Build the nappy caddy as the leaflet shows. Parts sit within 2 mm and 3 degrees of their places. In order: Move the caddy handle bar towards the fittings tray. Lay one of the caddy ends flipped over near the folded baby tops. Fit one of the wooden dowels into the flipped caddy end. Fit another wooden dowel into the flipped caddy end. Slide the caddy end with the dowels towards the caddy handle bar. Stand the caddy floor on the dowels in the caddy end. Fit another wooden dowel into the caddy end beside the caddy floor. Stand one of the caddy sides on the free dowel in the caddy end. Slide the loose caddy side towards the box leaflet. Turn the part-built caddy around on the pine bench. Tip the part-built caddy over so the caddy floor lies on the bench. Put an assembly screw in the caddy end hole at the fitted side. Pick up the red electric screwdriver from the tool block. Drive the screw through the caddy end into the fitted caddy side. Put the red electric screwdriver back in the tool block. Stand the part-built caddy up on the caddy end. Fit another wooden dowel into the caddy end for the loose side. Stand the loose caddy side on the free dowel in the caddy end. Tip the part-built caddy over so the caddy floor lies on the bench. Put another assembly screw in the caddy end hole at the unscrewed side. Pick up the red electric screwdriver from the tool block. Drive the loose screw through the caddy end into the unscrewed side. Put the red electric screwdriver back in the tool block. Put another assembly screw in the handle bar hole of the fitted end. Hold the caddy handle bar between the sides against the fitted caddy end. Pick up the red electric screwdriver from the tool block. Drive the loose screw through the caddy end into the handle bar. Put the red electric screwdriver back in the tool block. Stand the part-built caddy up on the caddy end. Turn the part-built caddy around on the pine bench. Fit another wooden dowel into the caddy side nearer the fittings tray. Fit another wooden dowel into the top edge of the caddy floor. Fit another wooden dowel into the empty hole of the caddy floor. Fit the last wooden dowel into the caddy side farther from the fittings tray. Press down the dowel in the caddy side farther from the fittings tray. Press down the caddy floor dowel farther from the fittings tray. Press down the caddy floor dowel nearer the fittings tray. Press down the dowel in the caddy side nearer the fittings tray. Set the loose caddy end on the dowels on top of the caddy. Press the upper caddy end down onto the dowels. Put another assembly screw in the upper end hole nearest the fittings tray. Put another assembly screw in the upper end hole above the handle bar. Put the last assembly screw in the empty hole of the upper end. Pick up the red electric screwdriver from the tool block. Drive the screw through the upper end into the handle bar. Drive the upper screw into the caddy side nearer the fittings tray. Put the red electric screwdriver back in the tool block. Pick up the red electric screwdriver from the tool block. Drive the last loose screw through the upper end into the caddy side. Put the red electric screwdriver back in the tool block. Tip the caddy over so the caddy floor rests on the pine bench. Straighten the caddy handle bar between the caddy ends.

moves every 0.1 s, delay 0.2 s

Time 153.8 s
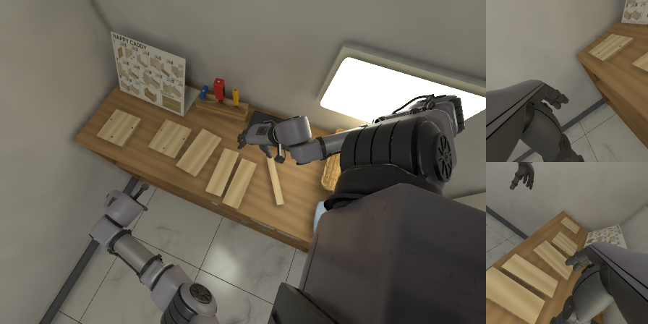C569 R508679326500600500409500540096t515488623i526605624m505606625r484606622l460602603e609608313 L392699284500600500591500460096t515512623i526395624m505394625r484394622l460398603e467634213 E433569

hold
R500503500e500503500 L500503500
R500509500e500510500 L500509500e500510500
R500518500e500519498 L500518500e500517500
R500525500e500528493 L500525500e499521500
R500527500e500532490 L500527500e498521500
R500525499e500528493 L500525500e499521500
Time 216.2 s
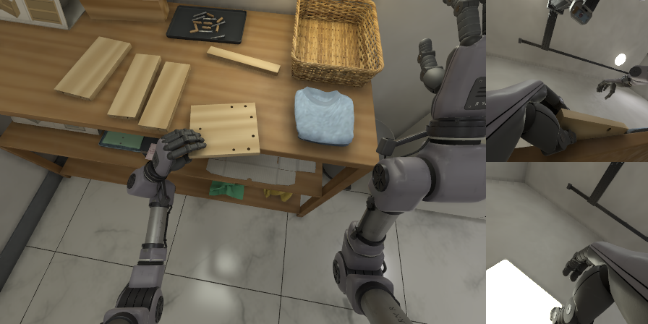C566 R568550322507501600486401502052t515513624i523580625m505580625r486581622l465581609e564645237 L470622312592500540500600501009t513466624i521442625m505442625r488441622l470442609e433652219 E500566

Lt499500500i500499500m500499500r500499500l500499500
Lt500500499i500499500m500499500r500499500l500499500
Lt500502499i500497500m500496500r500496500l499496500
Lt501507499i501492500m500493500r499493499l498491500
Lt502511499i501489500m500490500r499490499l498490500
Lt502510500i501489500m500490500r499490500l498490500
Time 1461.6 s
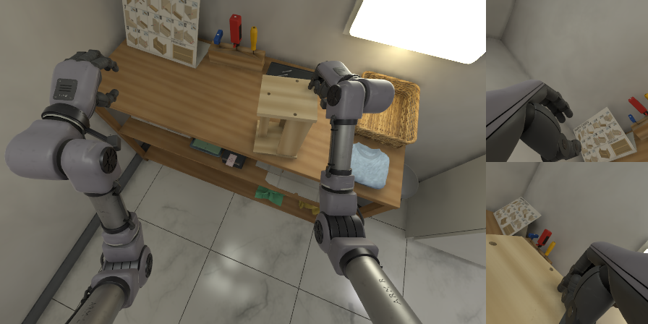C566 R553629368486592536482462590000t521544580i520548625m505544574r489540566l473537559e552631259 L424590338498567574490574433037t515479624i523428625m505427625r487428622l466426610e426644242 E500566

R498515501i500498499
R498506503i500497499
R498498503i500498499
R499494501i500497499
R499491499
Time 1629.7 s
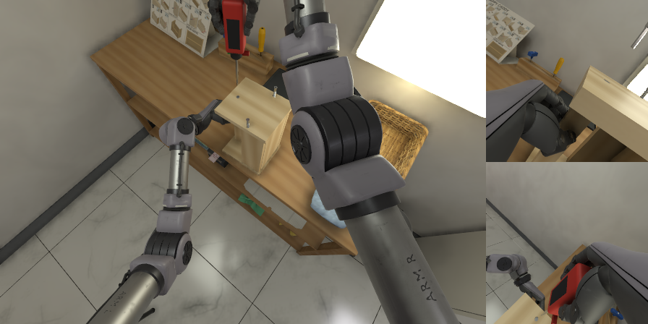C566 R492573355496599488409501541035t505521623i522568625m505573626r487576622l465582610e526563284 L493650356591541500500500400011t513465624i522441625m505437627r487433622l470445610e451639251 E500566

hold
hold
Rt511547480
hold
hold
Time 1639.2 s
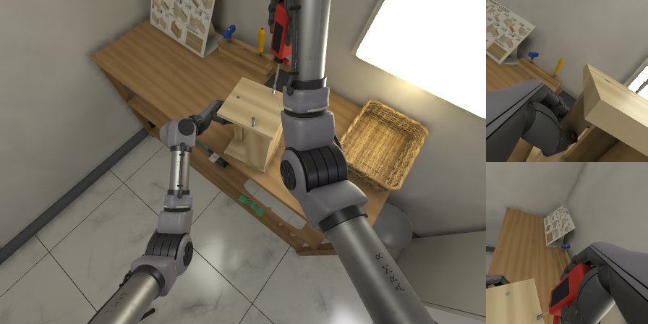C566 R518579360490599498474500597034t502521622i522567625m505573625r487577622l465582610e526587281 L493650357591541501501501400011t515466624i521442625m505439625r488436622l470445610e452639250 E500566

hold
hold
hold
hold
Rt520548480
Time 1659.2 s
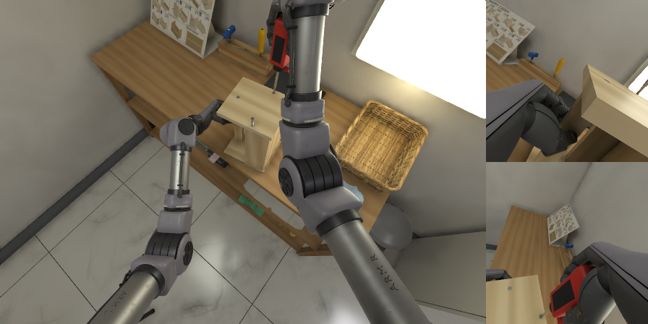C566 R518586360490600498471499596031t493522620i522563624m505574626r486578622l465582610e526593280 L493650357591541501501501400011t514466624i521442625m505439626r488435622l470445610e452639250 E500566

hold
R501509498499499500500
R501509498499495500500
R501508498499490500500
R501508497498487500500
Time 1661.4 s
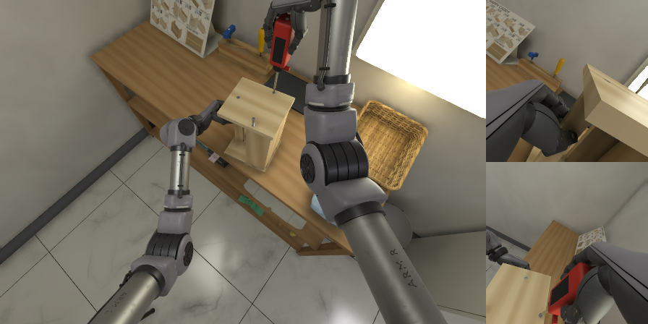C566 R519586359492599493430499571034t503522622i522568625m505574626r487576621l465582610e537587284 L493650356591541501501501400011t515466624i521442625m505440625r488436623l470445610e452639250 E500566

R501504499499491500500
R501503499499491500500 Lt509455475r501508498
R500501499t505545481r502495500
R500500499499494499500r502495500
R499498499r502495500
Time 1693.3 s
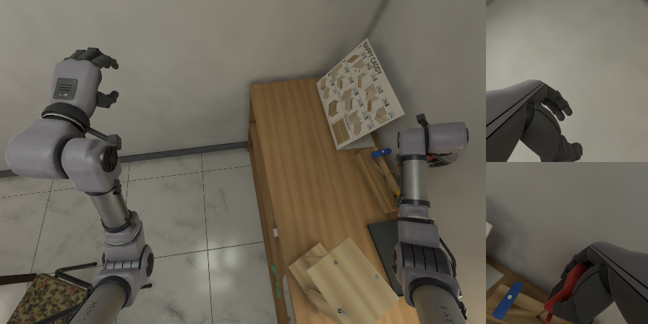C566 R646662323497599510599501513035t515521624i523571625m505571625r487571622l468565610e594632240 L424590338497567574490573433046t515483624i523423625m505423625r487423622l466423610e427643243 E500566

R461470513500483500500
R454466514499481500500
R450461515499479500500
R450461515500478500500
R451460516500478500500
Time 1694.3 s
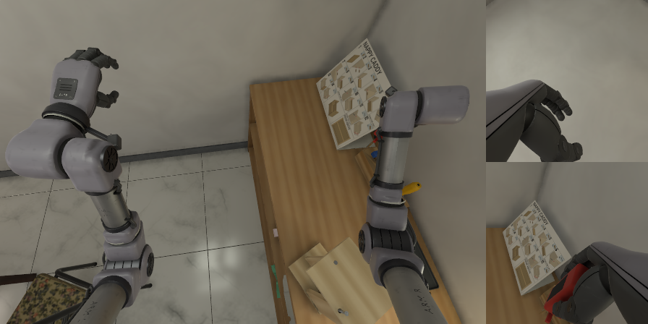C566 R602628337493600506570501571035t515521624i523571625m505571625r487571622l468565610e574631255 L424590338497567574490573433046t515483624i523423625m505423625r487423622l466423610e427643243 E500566

R450460516500478500500
R451461515500479500500
R450461516500479500500
R451462515500479501500
R451462515500479501500
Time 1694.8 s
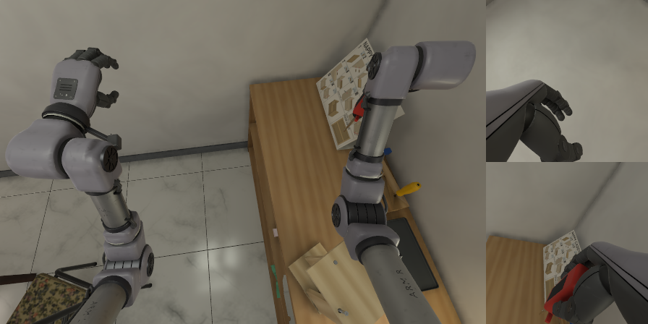C566 R576609345492600503538501592035t515521624i523571625m505571625r487571622l468565610e557620269 L424590338497567574490573433046t515483624i523423625m505423625r487423622l466423610e427643243 E500566

R450461515500478500500
R450461516500478500500
R450460516500478500500
R451460515500479500500
R451461515500479500500
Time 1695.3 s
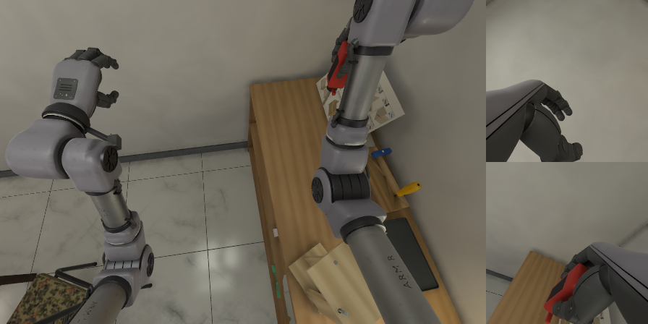C566 R551590353491600499501501600035t515521624i523571625m505571625r487571622l468565610e543602280 L424590338497567574490573433046t515483624i523423625m505423625r487423622l466423610e427643243 E500566

R451462515500479500500
R451462515500479501500
R455465513500481501500
R460468512501483501500
R468474510501487500500
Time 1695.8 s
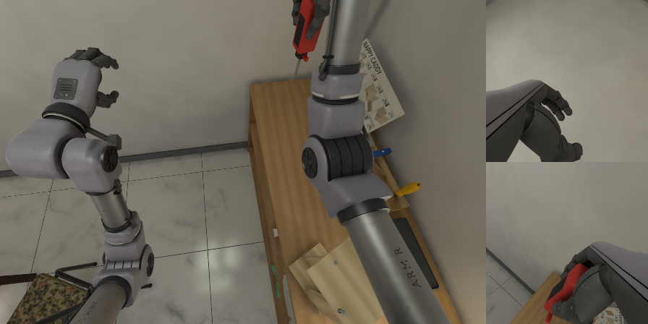C566 R526571361492600495465502593035t515521624i523571625m505571625r487571622l468565610e535578285 L424590338497567574490573433046t515483624i523423625m505423625r487423622l466423610e427643243 E500566

R474479509501489500500
R481485506500492500500
R488490504500495501500
hold
R499498501
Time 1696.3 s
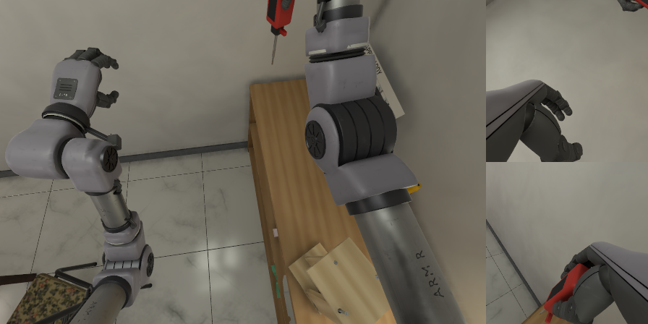C566 R514562365494600494448502585035t515521624i523571625m505571625r487571622l468565610e532562285 L424590338497567574490573433046t515483624i523423625m505423625r487423622l466423610e427643243 E500566

R501499500501500500500
hold
hold
hold
B496502495
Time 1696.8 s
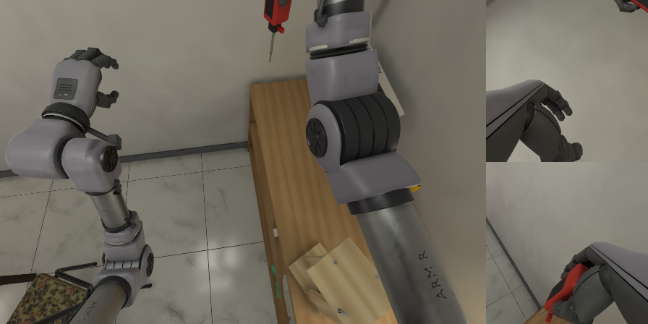C566 R514561365493600494448501585035t515521624i523571625m505571625r487571622l468565610e532562285 L424590338497567574490573433046t515483624i523423625m505423625r487423622l466423610e427643243 E500566

B490506486
B482510475
Ri498473491r500492497 B474515464
B467519455
B461523446
B456527439
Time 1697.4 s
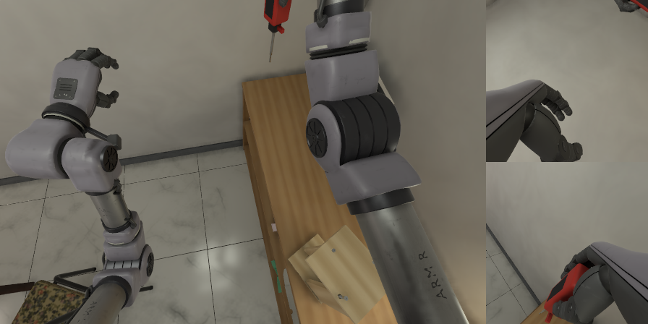C566 R514561365493600495448501585035t515521624i523571625m505571625r487571622l468565610e532562282 L424590338497567574490573433046t515483624i523423625m505423625r487423622l466423610e427643242 E500566

B451530432
B447533426
B443536420
B441538416
B440538415
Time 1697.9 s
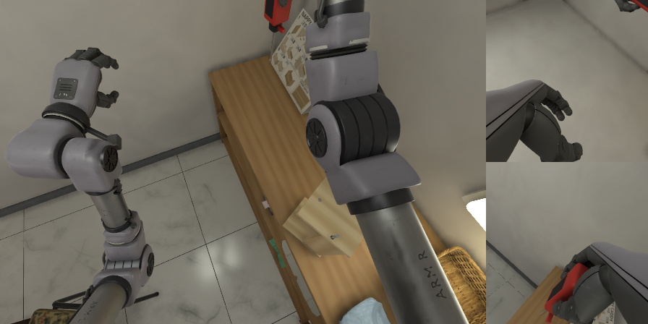C566 R514561365493600495448501585035t515521624i523571626m505571625r487571621l468565610e533562281 L424590338497567574490573433046t515483624i523423625m505423625r487423622l466423610e427643242 E500566

B440538414
Rr500493498 B441537416
B443537419
B444536420
B448533426
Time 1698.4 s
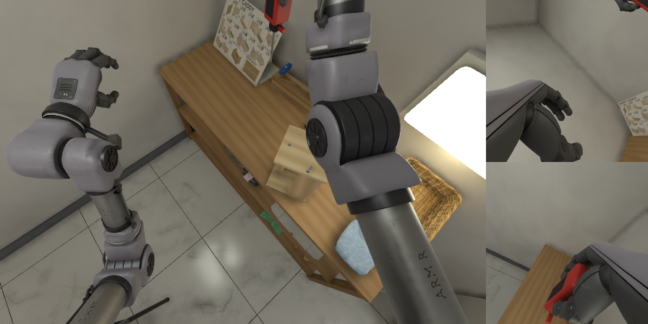C566 R514561365493600495448501585035t515521624i523571626m505571625r487571621l468565610e533562281 L424590338497567574490573433046t515483624i523423625m505423625r487423622l466423610e427643242 E500566

B452530433
B457526440
B463522449
B469518457
B476514466
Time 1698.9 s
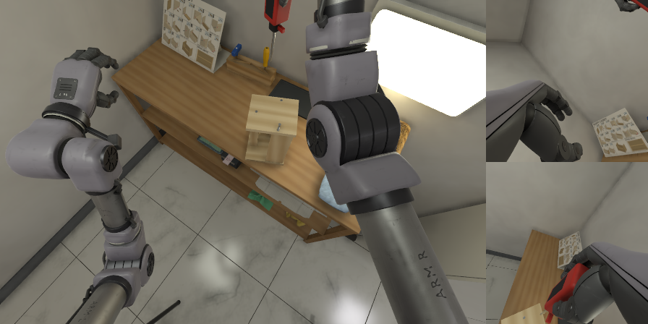C566 R514561365493600494448501585035t515521624i523571626m505571625r487571621l468565610e533562283 L424590338497567574490573433046t515483624i523423625m505423625r487423622l466423610e427643243 E500566

B483510476
B491505487
hold
hold
hold
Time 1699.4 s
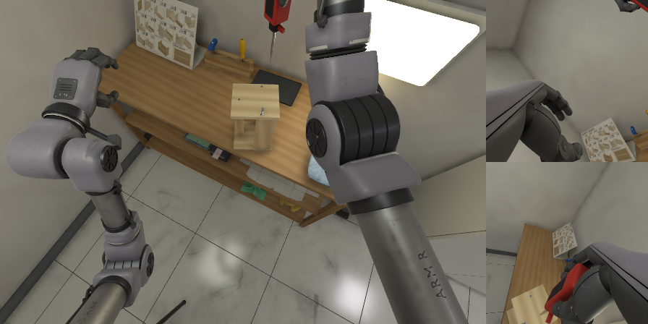C566 R514561365493600494448501585035t515521624i523571626m505571625r487571621l468565610e532562285 L424590338497567574490573433046t515483624i523423625m505423625r487423622l466423610e427643243 E500566

hold
hold
hold
R500500500 L500501500
R500505500e500505500 L500506500e500506500
R500513500e500512500 L500513500e500514501
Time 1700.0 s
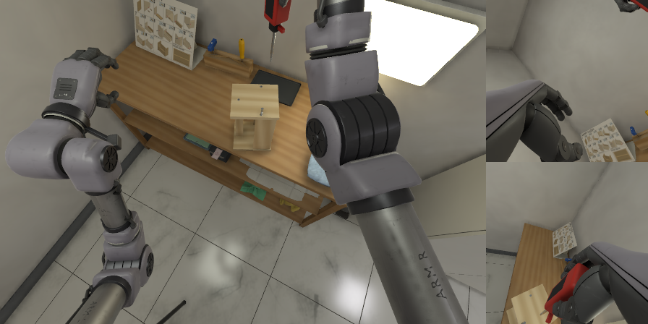C566 R514561365493600494448501585035t515521624i523571626m505571625r487571621l468565610e532562285 L424590338497567574490573433046t515483624i523423625m505423625r487423622l466423610e427643243 E500566

R500520500e500519500 L500520500e500521501
R500524500e500524500 L500525500e500524498
R500526500e500527500 L500528501e500525495
R500525500e500525500 L500526500e500523497
R500522500e500522500 L500523500e500523499
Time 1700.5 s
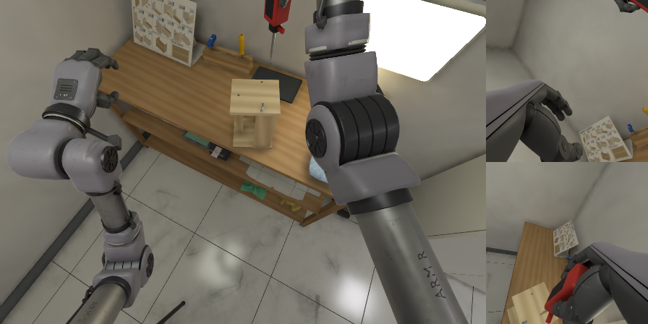C566 R514562365493600494448501585035t515521624i523571626m505571625r487571621l468565610e532565285 L424591338497567574490573433046t515483624i523423625m505423625r487423622l466423610e427645242 E500566

R500520500e500521500 L500522500e500522500
R500521500e500521500 L500522501e500522500
R500521500e500521500 L500522500e500522500
R500520500e500520500 L500520500e500521501
R500520501e500520500 L500522500e500522500
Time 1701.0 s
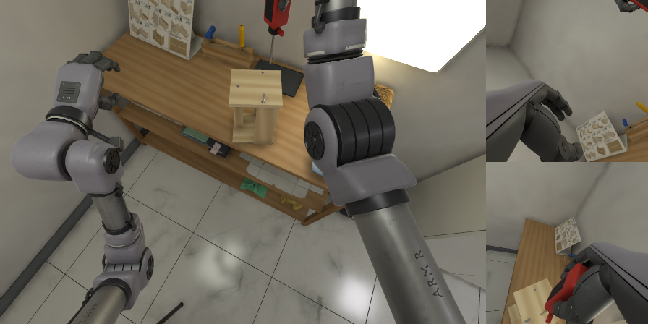C566 R514563365493600494448501585035t515521624i523571626m505571625r487571621l468565610e532565285 L424592338497567574490573433046t515483624i523423625m505423625r487423622l466423610e427645242 E500566

R500519500e500519500 L500521500e500521501
R500520500e500520500 L500522500e500522501
R501519500e501519500 L500519501e500521503
R501516501e501516500 L500516501e500520506
R500508500 L500509500e500512505
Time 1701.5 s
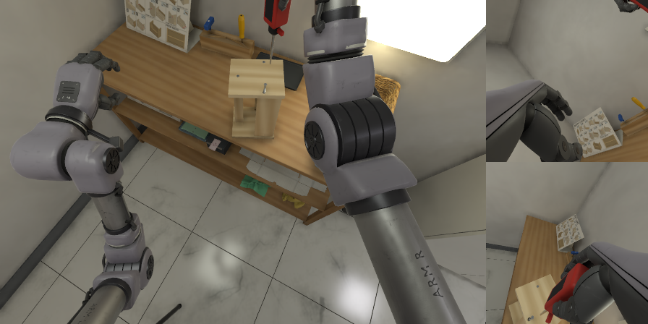C566 R514563365493600494448501585035t515521624i523571626m505571625r487571621l468565610e532565285 L424592338497567574490573433046t515483624i523423625m505423625r487423622l466423610e427645242 E500566

hold
hold
hold
hold
hold
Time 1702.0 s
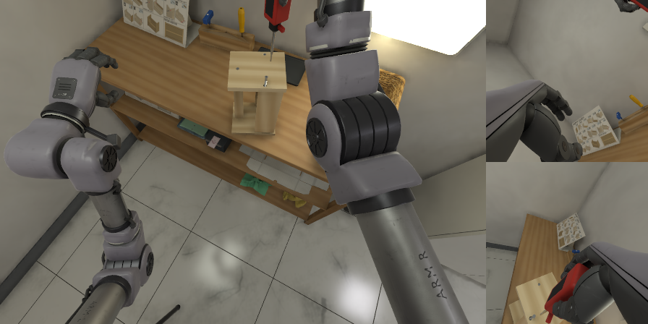C566 R514561365493600494448501585035t515521624i523571626m505571625r487571621l468565610e532562285 L424590338497567574490573433046t515483624i523423625m505423625r487423622l466423610e427643243 E500566

L506506513498501496500t500502500i500498500m500498500r500498500l499497500
L513513527496501491500
R500498501 L521520538494502486500t500502500i500498500
L526524543492503483500
R499499500 L528527544491503481500
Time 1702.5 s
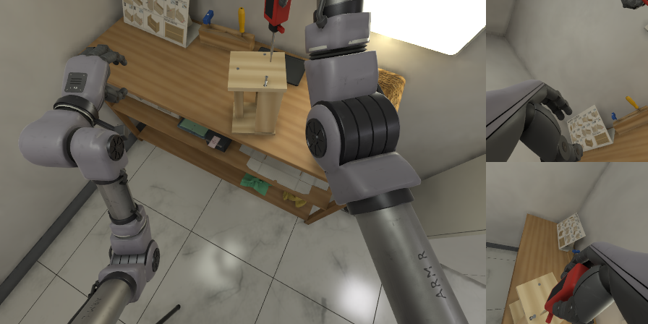C566 R514561365493600494448501585035t515521624i523571626m505571625r487571621l468565610e532562285 L429595347506571570497570429049t515485624i523421625m505421625r486421622l465420610e434641247 E500566

L529528543491503481500
L531531541490503480500
R500499500 L533532538490503479500
L534533536489503477500
R499499500 L534534532489503476500
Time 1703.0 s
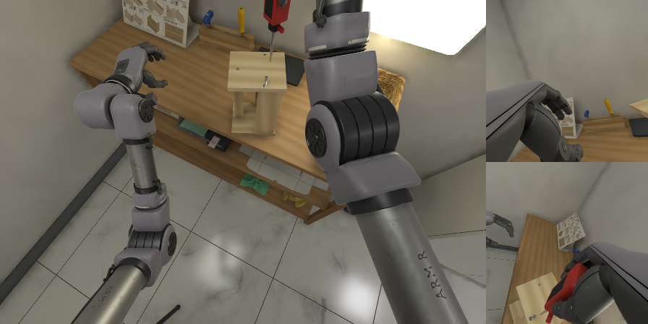C566 R513561365493600495448501585035t515521624i523571626m505571625r487571621l468565610e532562285 L446610368536575555514554417050t515485624i523421625m505421625r486421622l465420610e443635257 E500566

L536537529488503475500
Rt507548478r500494498 L538539524488503474500
R500499499 L538539517488503475500
L538540512488503474500
L535537507489503476500
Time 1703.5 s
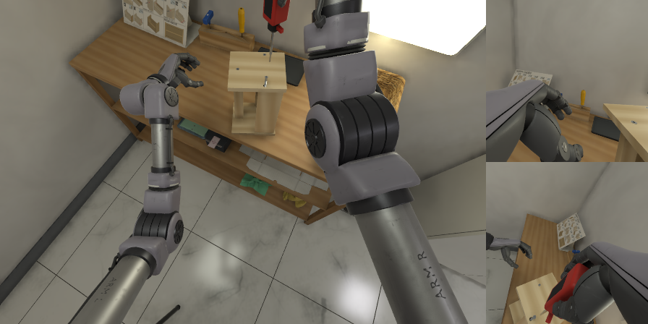C566 R513561365493600495448501585035t516521624i523571626m505571625r487571621l468565610e531562285 L466628380568563537526526407050t515485624i523421625m505421625r486421622l465420610e448630262 E500566

L530532502491502480500
R499499500 L523525498492502484500
L517519496494502488500
L508509497497501494500
hold
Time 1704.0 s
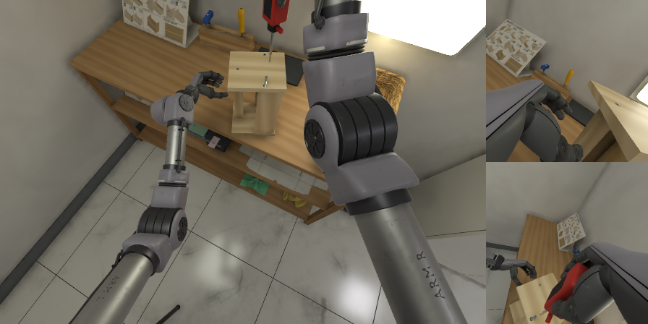C566 R513561364493600494448501585035t516521624i523571626m505571625r487571621l468565610e531562285 L481642380587542525527501404050t515485624i523421625m505421625r486421622l465420610e450629263 E500566

hold
hold
R500504500 L508503503
R500508500 L516507505
R500511500 L522509506
R500510500 L522510506
